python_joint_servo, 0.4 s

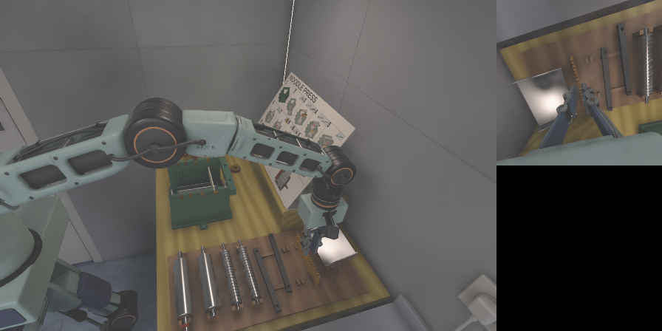R joints 2 67 -5 46 4 67 84, 709 -50 87, 0 0 -100, -100 0 0, 13. Torso joints 388. Base. Camera 406 -412 700, 24 75 -62, 96 -27 4
arm.servo_j([0.042, 1.173, -0.080, 0.796, 0.077, 1.173, 1.468])
arm.gripper.move(0.013)
torso.move(0.388)
base.move(0.000, 0.000, 0.000)

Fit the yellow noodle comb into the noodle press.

arm.servo_j([0.043, 1.215, -0.080, 0.794, 0.080, 1.135, 1.467])
